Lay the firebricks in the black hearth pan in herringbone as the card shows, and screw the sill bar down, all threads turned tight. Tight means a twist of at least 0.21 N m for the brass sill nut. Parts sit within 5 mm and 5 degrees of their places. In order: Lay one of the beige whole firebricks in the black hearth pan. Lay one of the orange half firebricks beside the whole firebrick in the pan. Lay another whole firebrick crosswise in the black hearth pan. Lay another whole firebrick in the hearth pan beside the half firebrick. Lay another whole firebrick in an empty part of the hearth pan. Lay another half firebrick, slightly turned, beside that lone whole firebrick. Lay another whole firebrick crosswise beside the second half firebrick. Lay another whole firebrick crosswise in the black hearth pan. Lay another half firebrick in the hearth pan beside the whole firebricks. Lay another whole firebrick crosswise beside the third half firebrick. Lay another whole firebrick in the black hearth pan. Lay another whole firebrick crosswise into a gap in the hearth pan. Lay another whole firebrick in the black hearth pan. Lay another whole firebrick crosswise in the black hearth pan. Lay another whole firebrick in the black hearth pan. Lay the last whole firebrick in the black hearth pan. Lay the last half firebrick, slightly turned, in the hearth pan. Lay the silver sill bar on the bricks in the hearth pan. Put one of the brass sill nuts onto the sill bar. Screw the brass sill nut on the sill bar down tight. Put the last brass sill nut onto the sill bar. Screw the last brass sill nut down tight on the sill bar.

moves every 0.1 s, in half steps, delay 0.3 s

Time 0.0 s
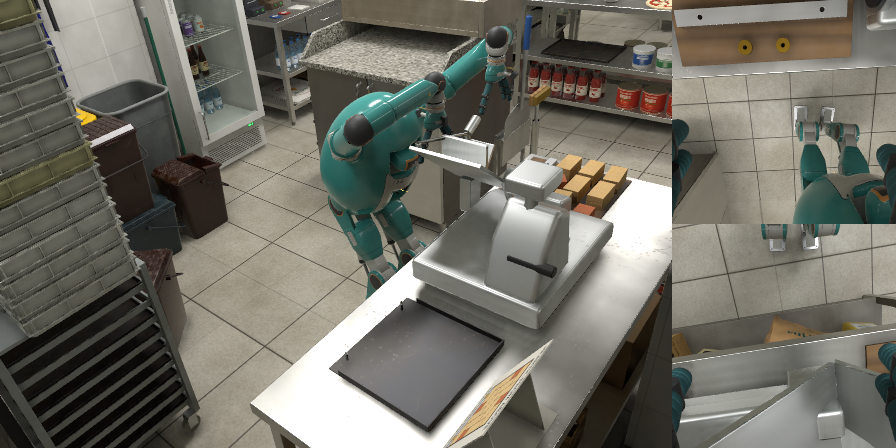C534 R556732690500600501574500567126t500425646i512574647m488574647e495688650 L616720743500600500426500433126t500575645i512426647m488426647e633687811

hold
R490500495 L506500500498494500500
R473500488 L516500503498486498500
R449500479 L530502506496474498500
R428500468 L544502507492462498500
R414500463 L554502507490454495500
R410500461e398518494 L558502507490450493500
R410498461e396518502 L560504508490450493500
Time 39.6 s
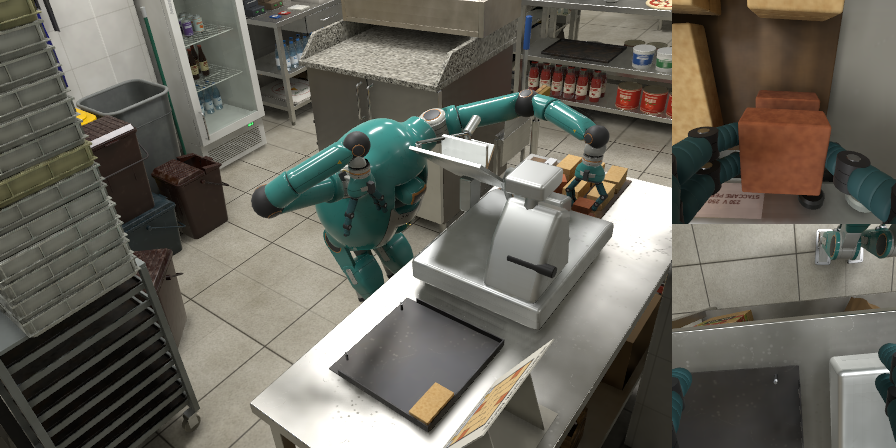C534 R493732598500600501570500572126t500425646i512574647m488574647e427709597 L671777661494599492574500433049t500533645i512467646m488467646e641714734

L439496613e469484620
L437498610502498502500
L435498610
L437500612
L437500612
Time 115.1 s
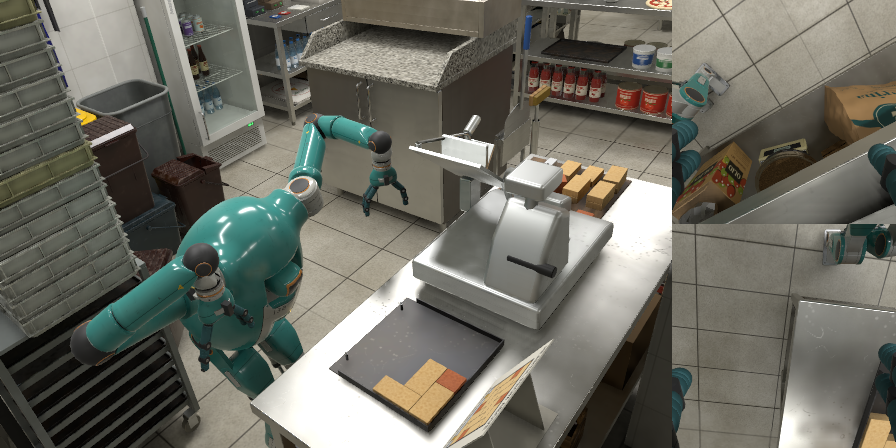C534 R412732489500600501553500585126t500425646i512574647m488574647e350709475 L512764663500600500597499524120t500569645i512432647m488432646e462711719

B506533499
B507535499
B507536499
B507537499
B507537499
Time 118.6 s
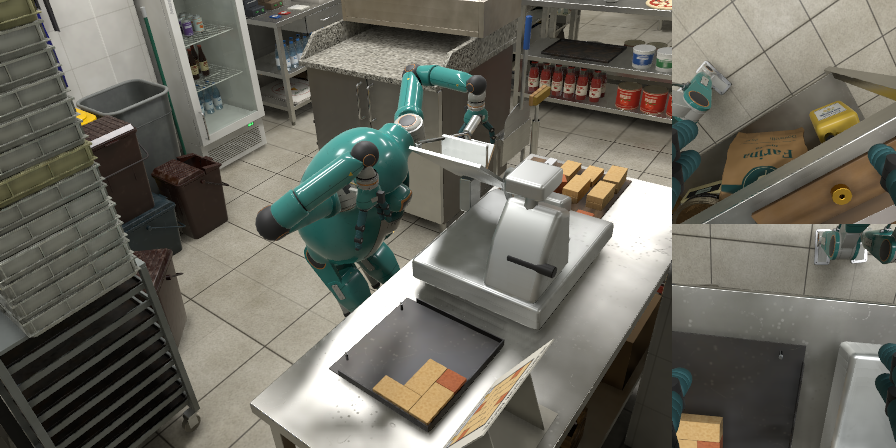C534 R499732584500600500555500584126t500425646i512574647m488574647e435709571 L603764756500600500598500521120t500569645i512432647m488432646e554711812

B501507500
B501505500
B501503500
hold
hold
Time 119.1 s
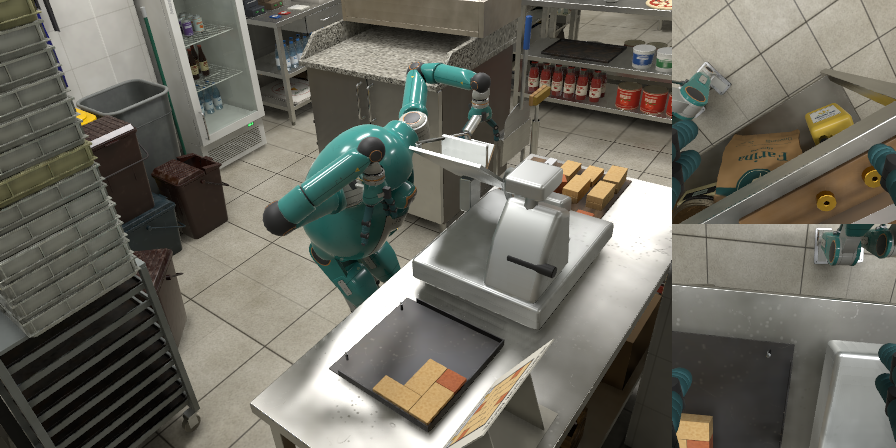C534 R502732588500600500555500584126t500425646i512574647m488574647e439709575 L607764760500600500598500521120t500569645i512432647m488432646e557711815

hold
hold
hold
L517502485500498500500
L536502468500494500500
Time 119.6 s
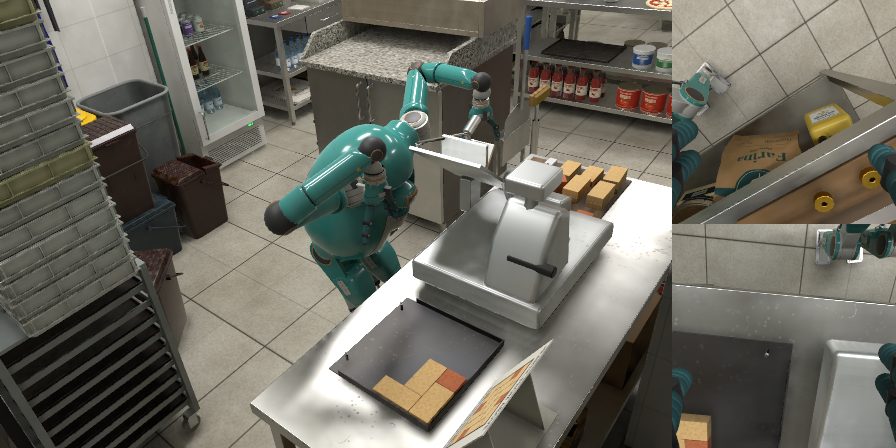C534 R503732588500600500555500584126t500425646i512574647m488574647e439709575 L607764760500600500598499521120t500569645i512432647m488432646e557711815

L561504448500488502500
L580506429500482502500
L591508419500478500500
L595506420500476498500
L597506420500476498500
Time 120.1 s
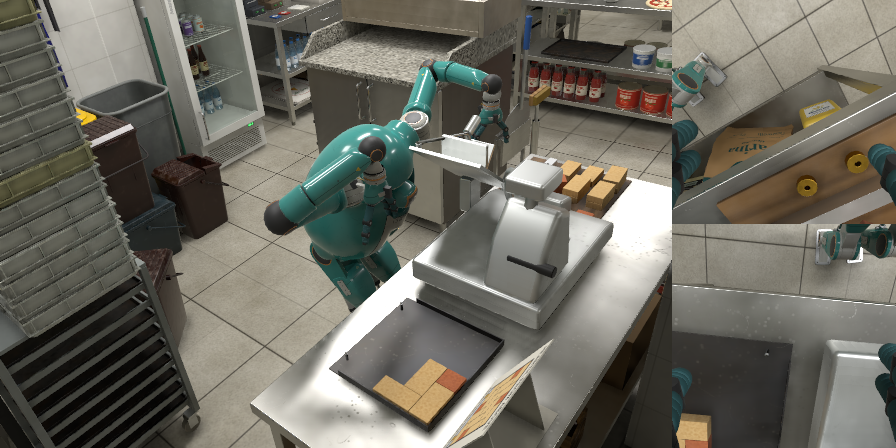C534 R503732588500600500555500584126t500425646i512574647m488574647e439709575 L620765749499600500596501530120t500569645i512432647m488432646e576708809

L597506420500476498500
L597506420498476498500e587516415
L597506420498474498500e578516411
L597504420500474498500e570514402
L597506422500476498500e562516396
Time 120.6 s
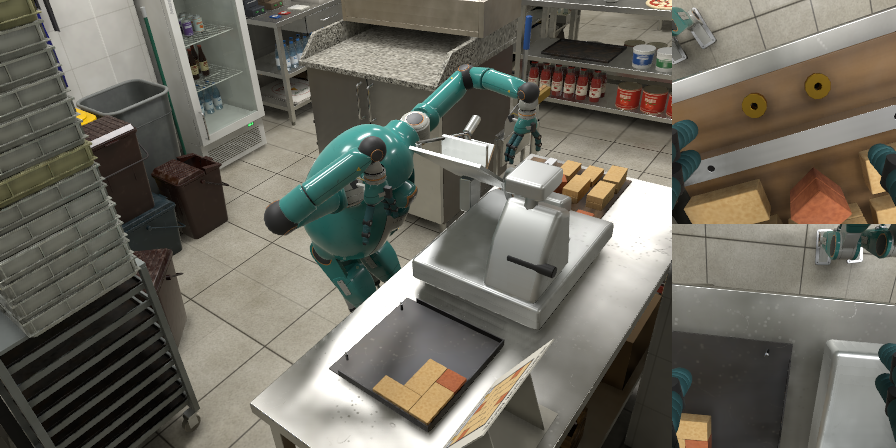C534 R503732588500600500555500584126t500425646i512574647m488574647e439709575 L646767727499600500586501551120t500569645i512432647m488432646e605712788

L595504424500476498500e553514389
L588506429500476498500
L569502444500482498500
L546502465500488498500
L525500485
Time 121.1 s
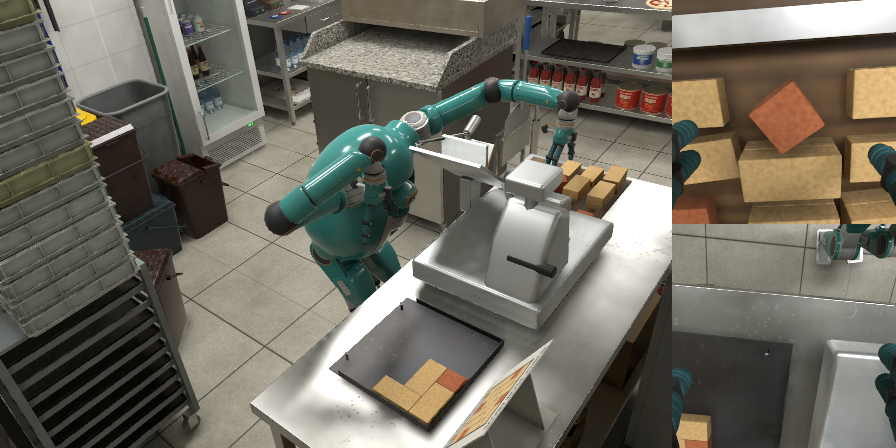C534 R503732588500600500555500584126t500425646i512574647m488574647e439710575 L672769705499600500572501569120t500569645i512432647m488432646e621717758

L508498496
hold
hold
L504516498500498498500
L506534496
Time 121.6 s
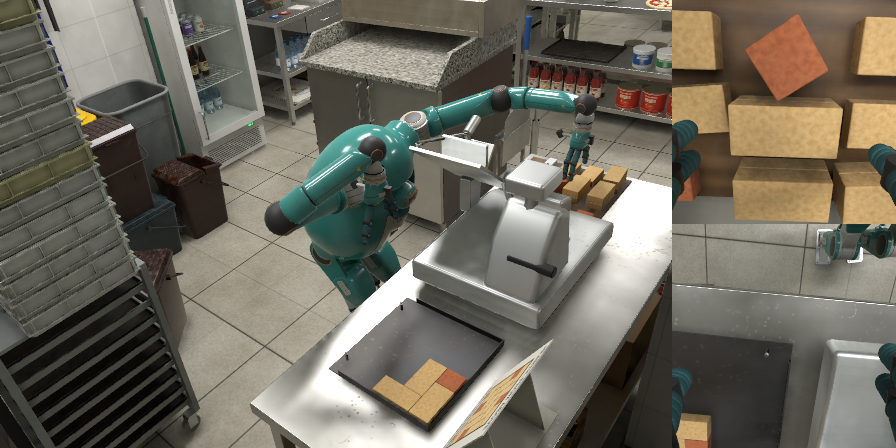C534 R503732588500600500555500584126t500425646i512574647m488574647e439710575 L679769700499600500568500573120t500569645i512432647m488432646e623718749

L508548494500498500500
L508554494
L506550496
L502538500
L500522500
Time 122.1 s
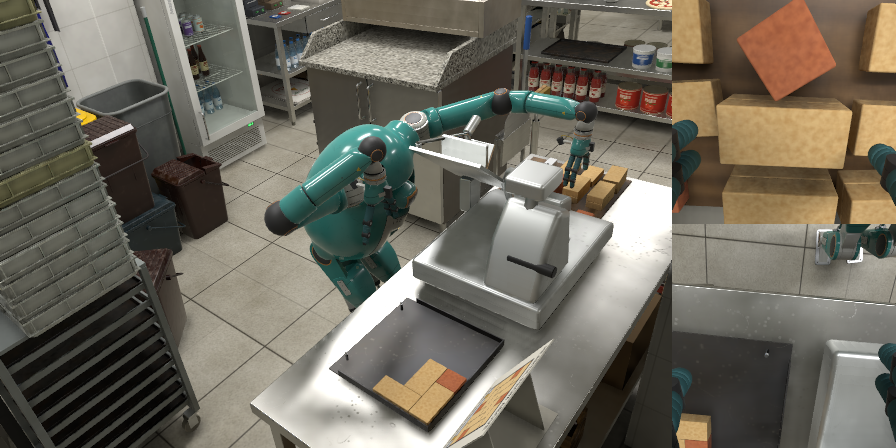C534 R503732588500600500555500584126t500425646i512574647m488574647e439710575 L680779699500600500567500574120t500569645i512432647m488432646e624722748

L500510500t500494500i500504500m500505500
L500504500i500505500
L500502500i500509500m500505500
Lt500497500i500505500m500501500
Lt500501500i500501500m500501500
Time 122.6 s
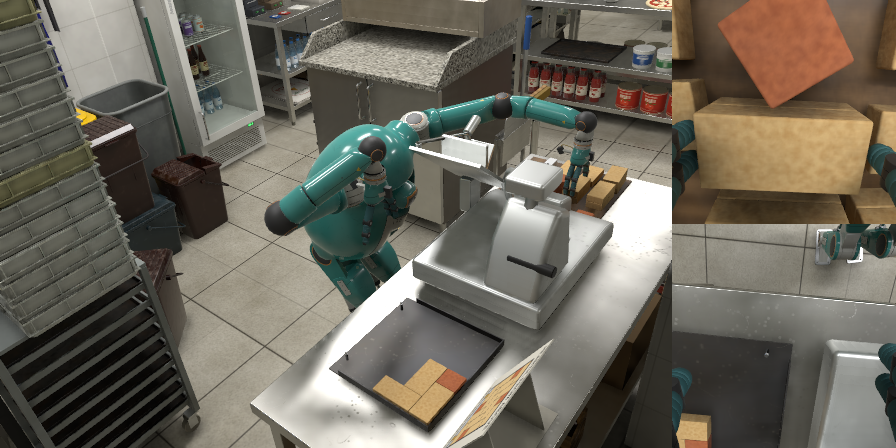C534 R503732588500600500555500584126t500425646i512574647m488574647e439710575 L681785699500600500567500574112t500564645i512435647m488436647e624725748

Lt500491503i500507502m500509502
Lt500479503i500516502m500518502
Lt500470502i500524502m500524502
L500498500i500524502
L500480500t500470500i500525501m500525501
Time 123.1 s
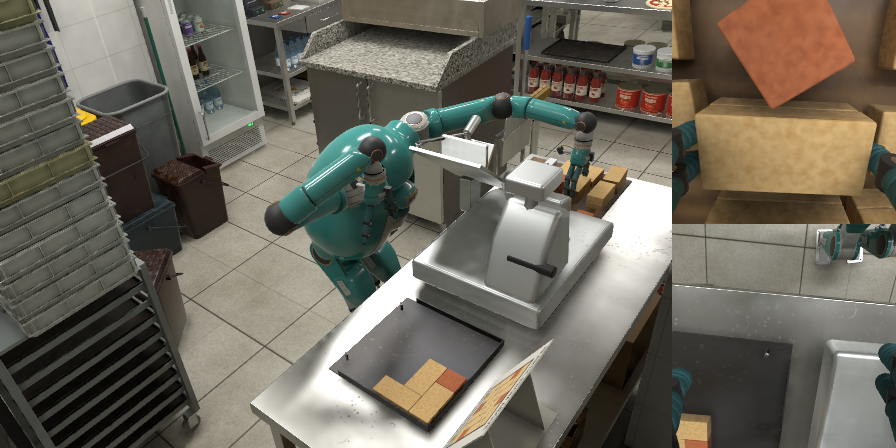C534 R503732588500600500555500584126t500425646i512574647m488574647e439710575 L681785699500600500567500574107t500562646i512439647m488439647e624725748

L498458502
L481446515498498500500
L458446532500496500500
L435456552500492500500
L414466569500492500500
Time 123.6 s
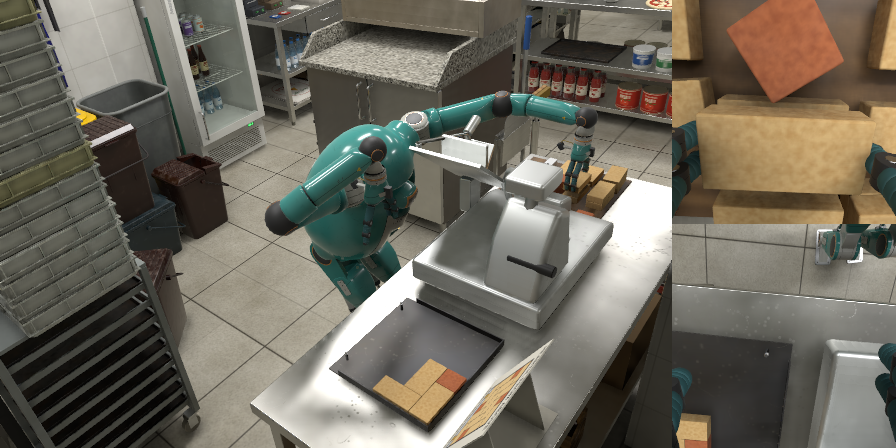C534 R503732588500600501555500584126t500425646i512574647m488574647e439710575 L679778700500600500567500575105t500562646i512440647m488440647e623721751

L405472576500492500500
L403472576500490502500
L401472576500490502500
L403474576500490502500
L403472576500490502500
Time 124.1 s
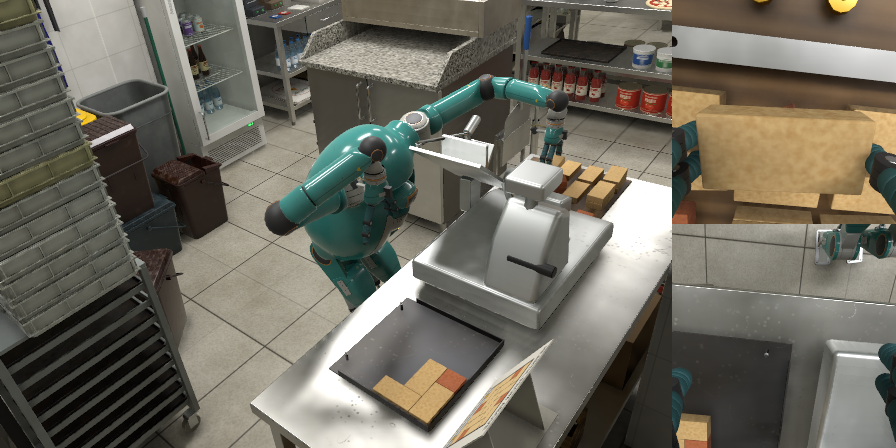C534 R503732588500600501555500584126t500425646i512574647m488574647e439710575 L656768718501600500561499580105t500562646i512440647m488440647e612714779

L403472576500492502500t500472500i500524501m500524501
L403470576500492502500
L403470576500492504500e402496566
L407470575500492502500e400506560
L414472569500492502500t500472501i500522501m500522501e401510550
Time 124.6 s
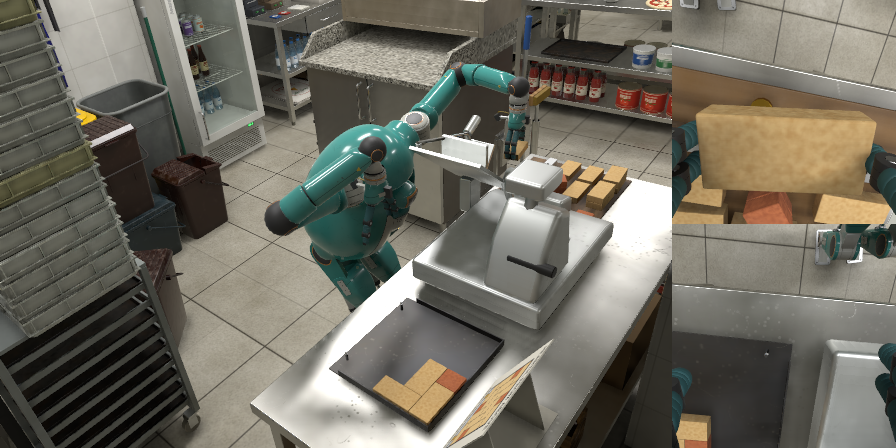C534 R503732588500600501555500584126t500425646i512574647m488574647e439710575 L630761739501600500553499585105t500562646i512440647m488440647e588709802

L433480554500494502500e418508533
L454486535500496502500t500473501e445508519
L479490517
L494496506m500521501
Lt500474501i500521501
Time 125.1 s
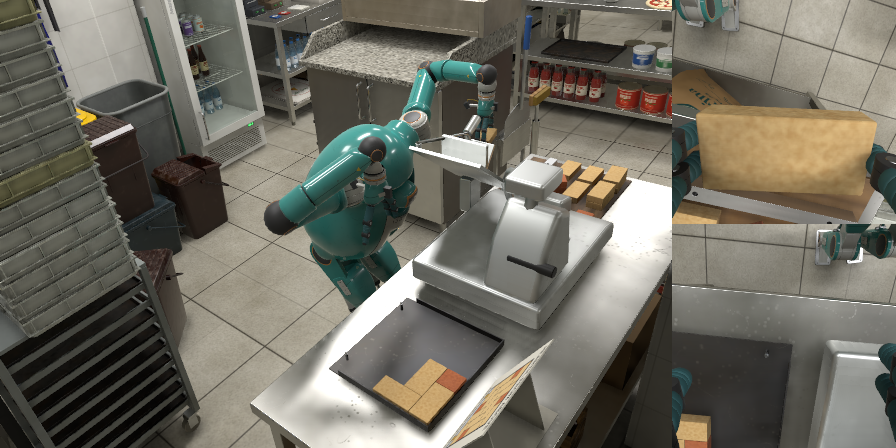C534 R502732588500600501555500584126t500425646i512574647m488574647e439709575 L609755755501600500548500588105t500562646i512440647m488440647e564711814

hold
hold
B499498500
B499496500
B498493500
B496491500
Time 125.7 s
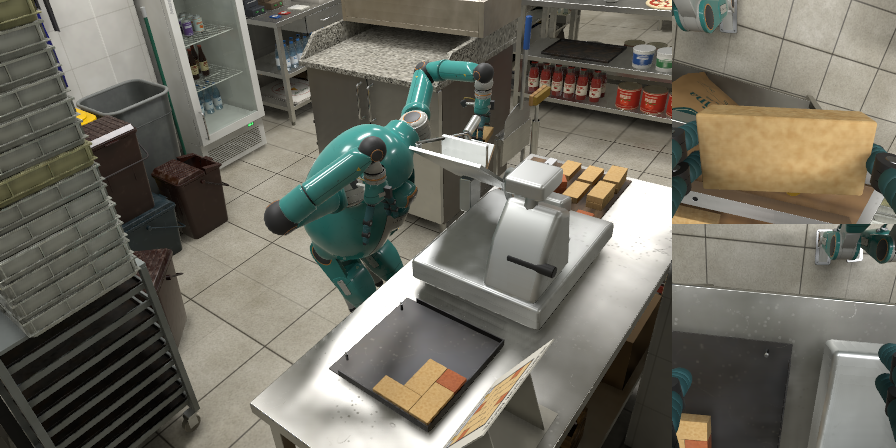C534 R503732588500600500555500584126t500425646i512574647m488574647e439709575 L608754756500600500548500588105t500562646i512440647m488440647e563711814

B495488500
B494485500
B494482500
B493480500
B492478499
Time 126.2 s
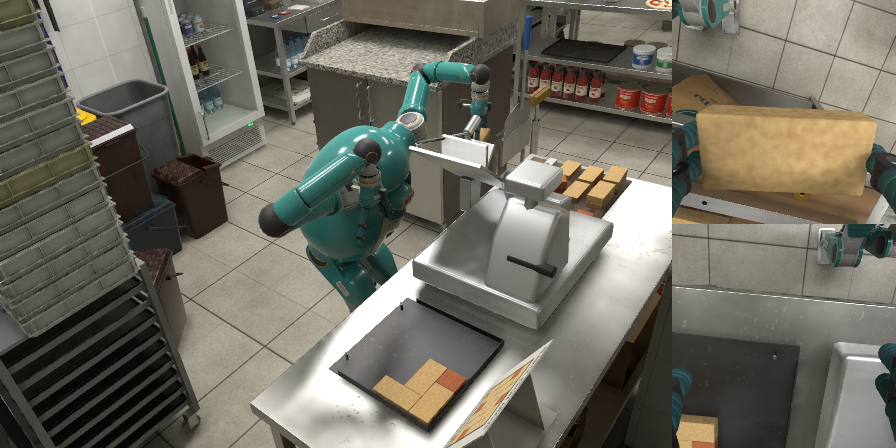C534 R498732585500600500555500584126t500425646i512574647m488574647e434709571 L604754753500600500548500588105t500562646i512440647m488440647e558711810

B491476499
B490473500
B489471500
B489470500
B488468500
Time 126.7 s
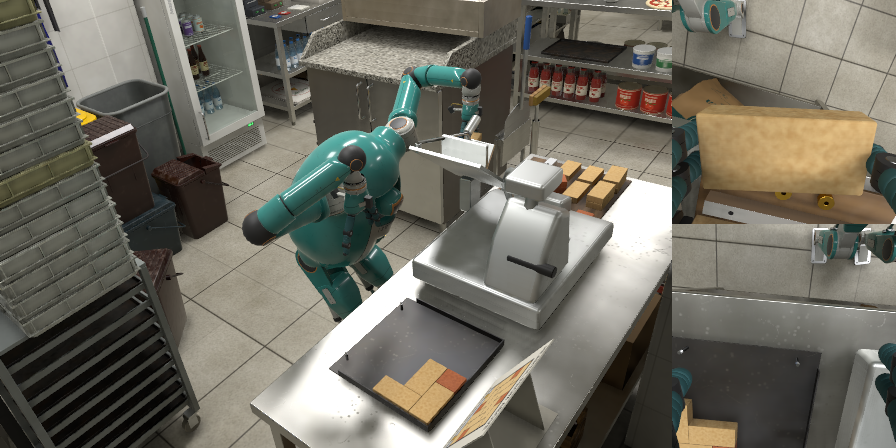C534 R487732577500600500555500584126t500425646i512574647m488574647e423709563 L593754744500600500548500588105t500562646i512440647m488440647e548711802

B487466500
B487465499
B487464499
B486463500
B486462500
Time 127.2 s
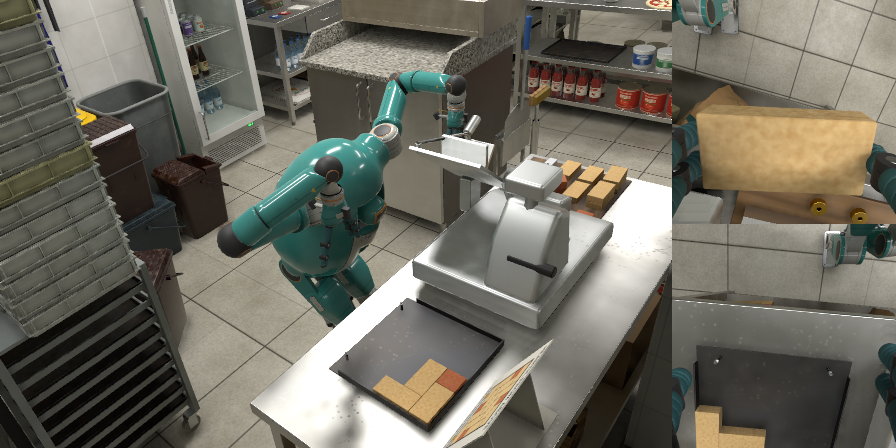C534 R471732565500600500555500583126t500425646i512574647m488574647e407709552 L577754732500600500548500588105t500562646i512440647m488440647e532711791

B486461499
B485461499
B485461500
B486461500
B486461500
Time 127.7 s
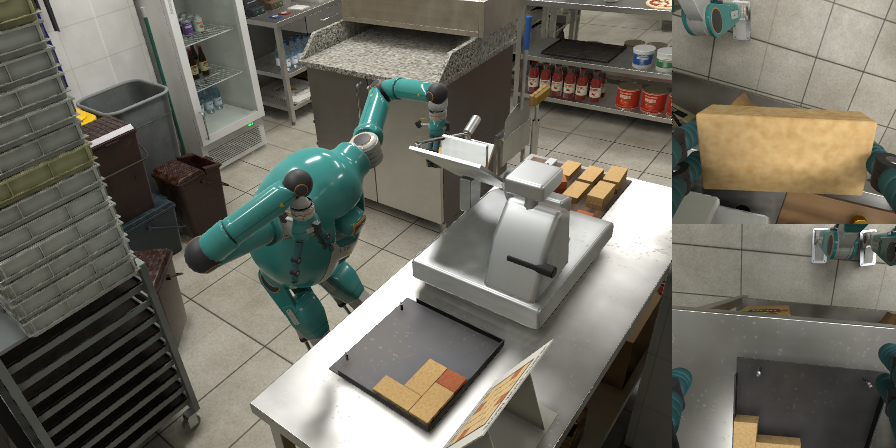C534 R452732552500600501555500583126t500425646i512574647m488574647e388709539 L559754719500600500548500588105t500562646i512440647m488440647e514711777

B485462500
B486462499
B486463499
B487464500
B487465500
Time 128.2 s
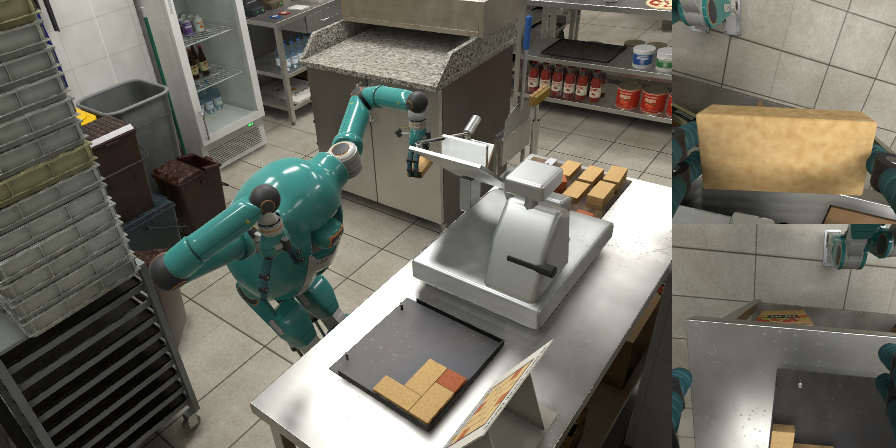C534 R434732538500600500555500583126t500425646i512574647m488574647e370709525 L541754705500600500548500588105t500562646i512440647m488440647e496711764

B487466500
B488468500
B489470499
B489471499
B490473500
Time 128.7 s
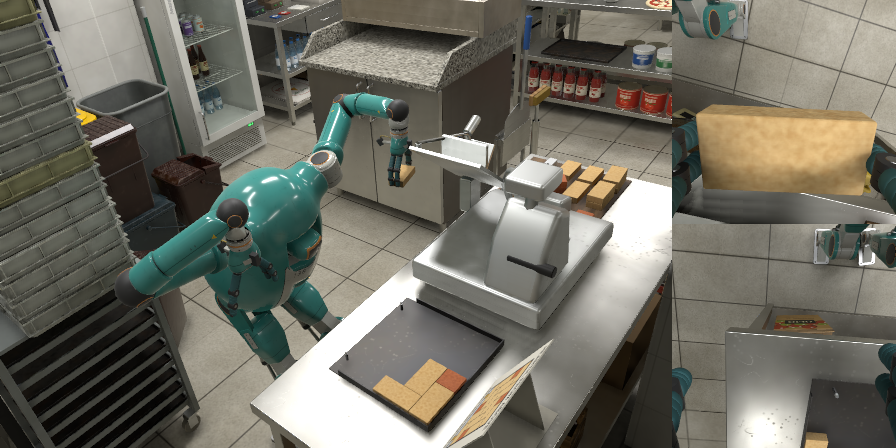C534 R417732526500600501555500583126t500425646i512574647m488574647e353709513 L524754693500600500548500588105t500562646i512440647m488440647e479711751

B491475500
B492478500
B493480500
B493483500
B494485500
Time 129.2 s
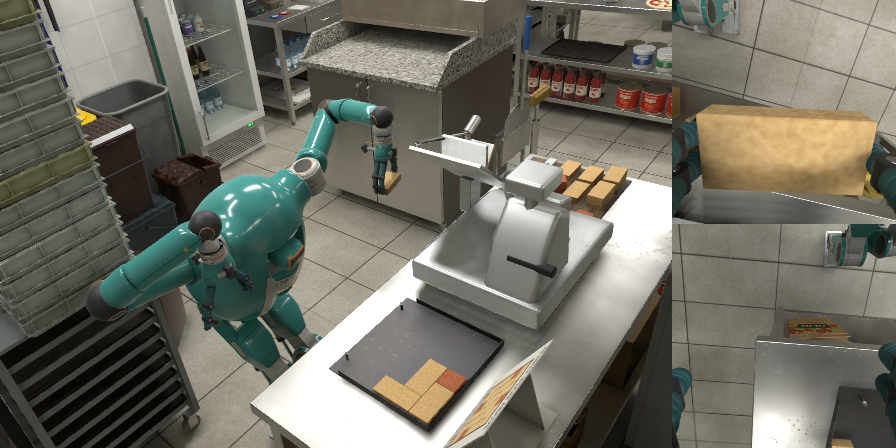C534 R404732517500600501556500583126t500425646i512574647m488574647e341709504 L512754684500600500549500587105t500562646i512440647m488440647e467711742

B495488500
B497490500
B498493500
B499496500
B499498498
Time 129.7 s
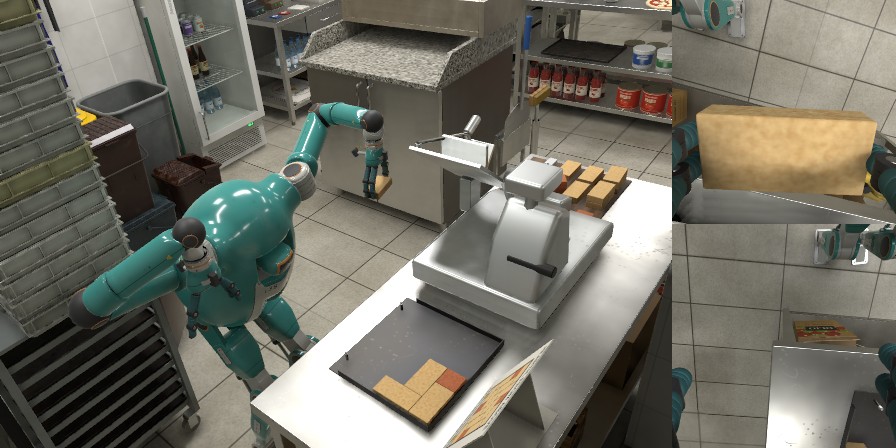C534 R398732512500600501556500583126t500425646i512574647m488574647e334709499 L505754679500600500549500587105t500562646i512440647m488440647e460711737

B501496491
B504490478
B508482464
B510476452
B511471442
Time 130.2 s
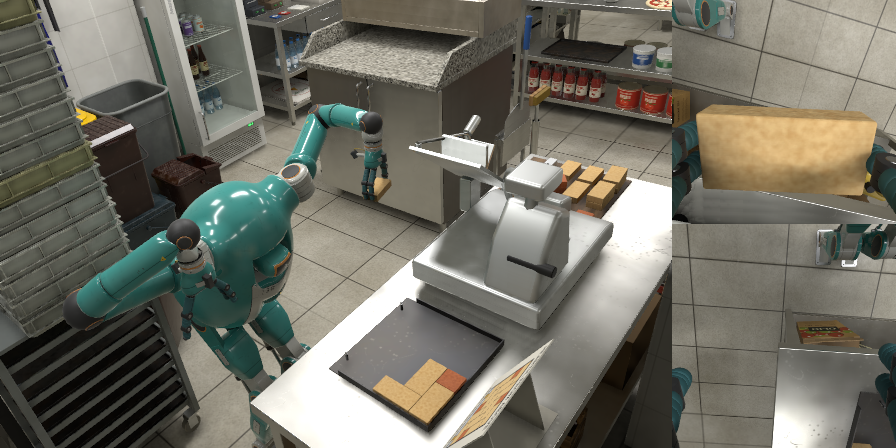C534 R393732510500600500558500581126t500425646i512574647m488574647e329709498 L506755673500600499551500586105t500562646i512440647m488440647e463711733

B512468435
B513466431
B513466430
B512468433
B511471439
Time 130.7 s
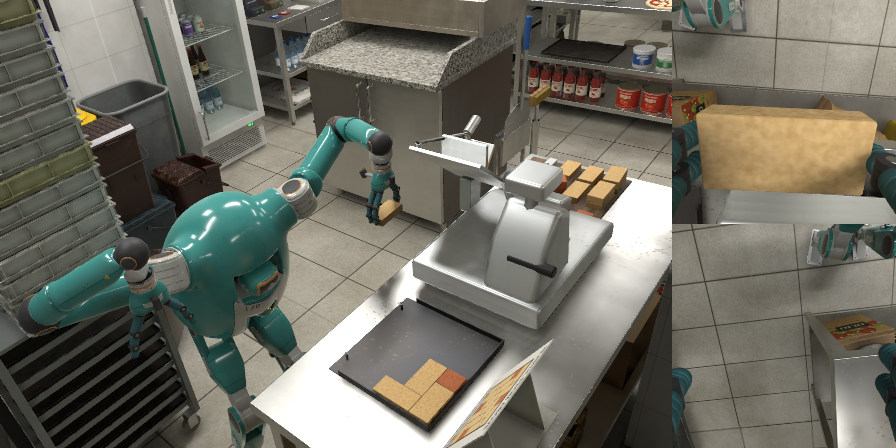C534 R363732495500600500575500566126t500425646i512574647m488574647e298709499 L509754629500600500569500572105t500562646i512440647m488440647e481711697

B510475448
B508480460
B505487473
B502494487
hold
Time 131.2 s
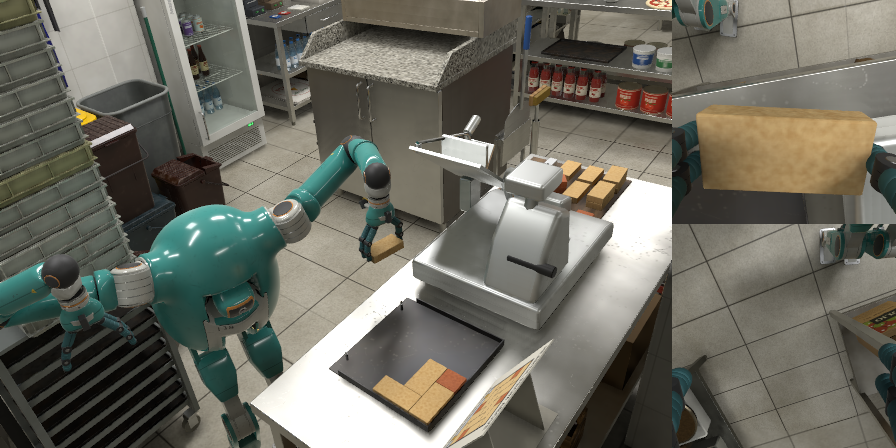C534 R331732488500600501587499549126t500425646i512574647m488574647e268709506 L503754587500600500583500556105t500562646i512440647m488440647e490711660

hold
hold
hold
hold
hold
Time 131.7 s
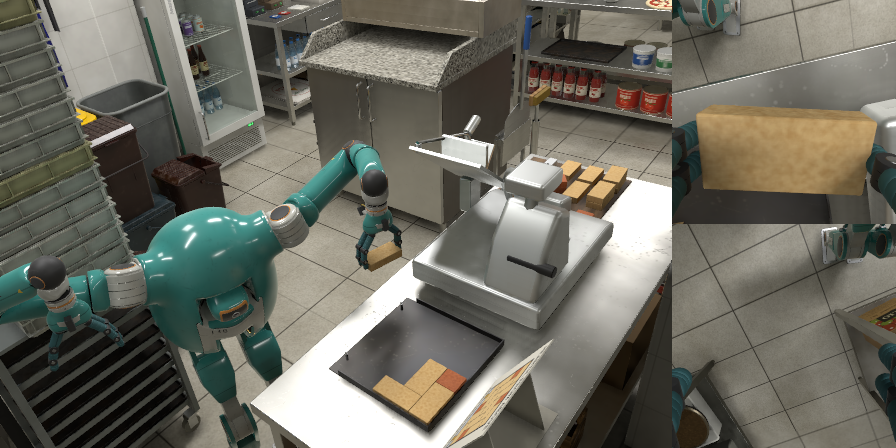C534 R328732488500600500588500547126t500425646i512574647m488574647e266709508 L502754584500600500584500554105t500562646i512440647m488440647e490711657

hold
L513504487500498500500
L528512468500496500500
L547522447502492500500
L562530428500490500500
L571536416500488500500
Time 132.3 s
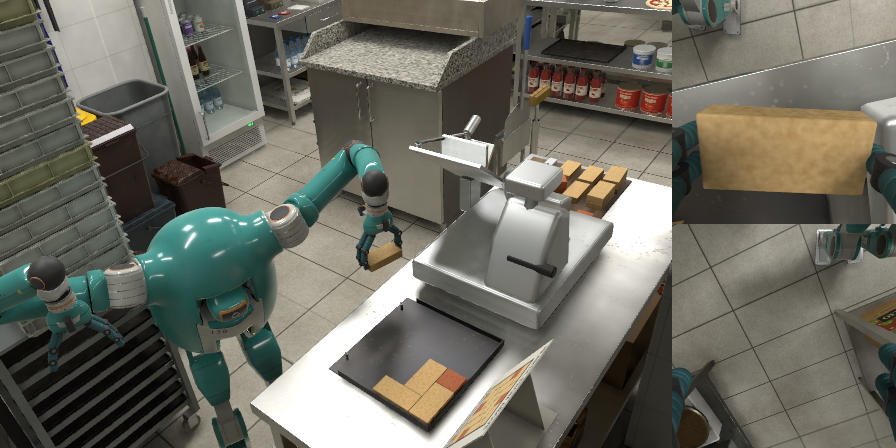C534 R328732488500600501588500547126t500425646i512574647m488574647e265709507 L504755582500600500584500555105t500562646i512440647m488440647e493710653

L571538412500488500500
L571540412500488498500
L571540412498488498500
L570540410498488498500
L568540410498490498500
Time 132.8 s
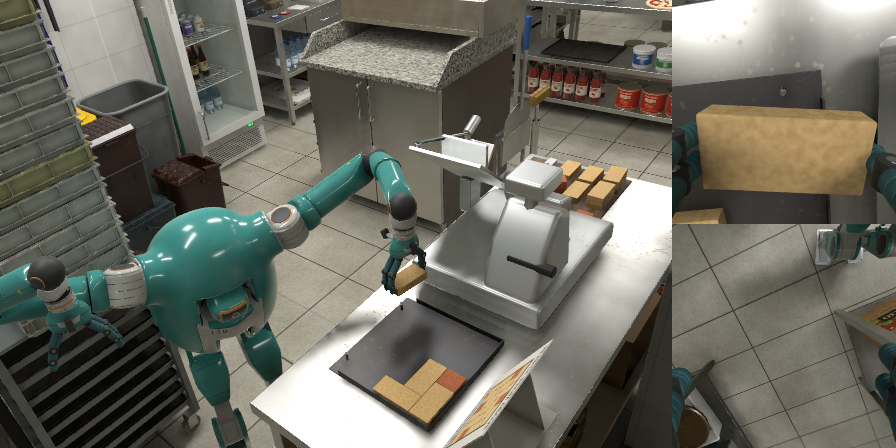C534 R328732488500600501588500547126t500425646i512574647m488574647e266709507 L521765561499600501578500563105t500562646i512440647m488440647e508709631

L565540412498490498500e524518401
L561538420500490498500e516518407
L546526437498492498500
L529518458
L515506479498498498500
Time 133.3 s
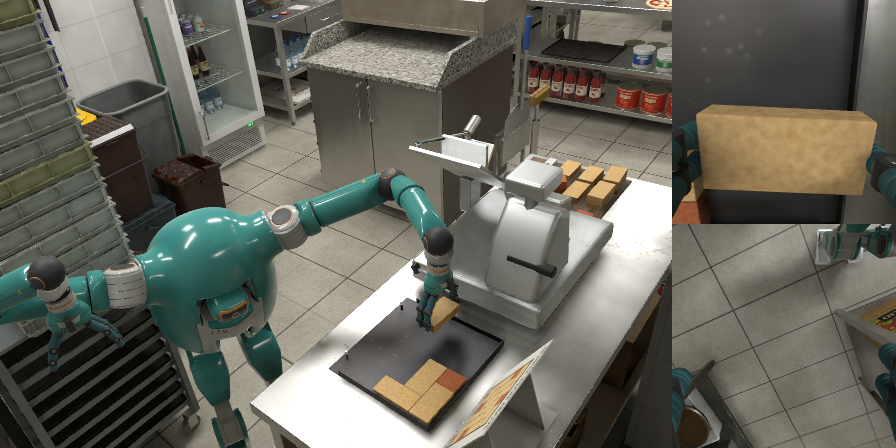C534 R328732488500600500588500547126t500425646i512574647m488574647e265709507 L540777537499600500571500571105t500562646i512440647m488440647e516715604

hold
hold
hold
L513496487
L528496472
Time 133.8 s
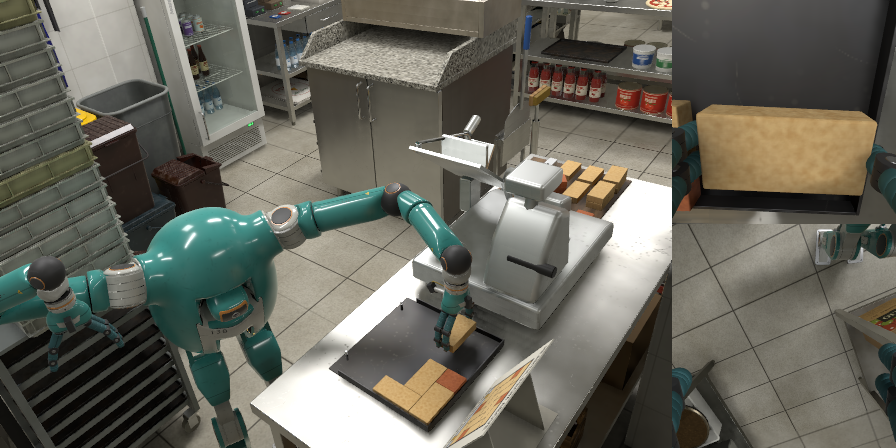C534 R328732488500600501588500547126t500425646i512574647m488574647e265709508 L546781529500600500569500573105t500562646i512440647m488440647e516718598

L538498460
L543502458
L534512468
L519524481
L508534492
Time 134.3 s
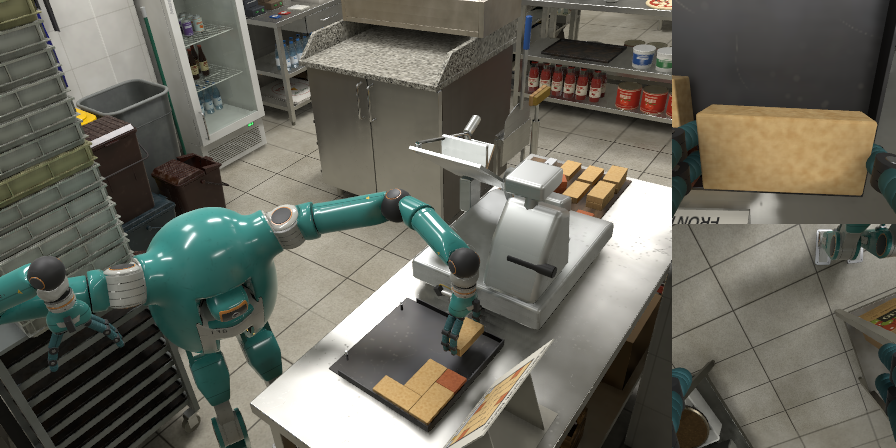C534 R328732488500600501588500547126t500425646i512574647m488574647e265709508 L553781522500600500569500573105t500562646i512440647m488440647e516721586

L504538498
L504530496
L504520494t500481501i500516501m500516501
L504510494t500494501i500505501m500505501
Lt500501500i500499500m500499500
